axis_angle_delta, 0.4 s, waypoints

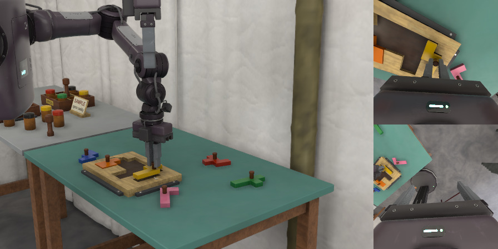R 431 -276 431, 0 0 -100, 0 -100 0, 110. L 438 149 62, 0 1 -100, 79 -61 0, 14. Base. Camera 419 -1254 573, 8 96 -27, 100 -9 -2

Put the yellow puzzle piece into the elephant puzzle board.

right position: 0.0 0.0 0.0; rotation: -0.65 -0.75 -0.09 0.1
left position: 0.0 0.0 -1.3; gripper: 0.0
base: 0.0 0.0 0.0
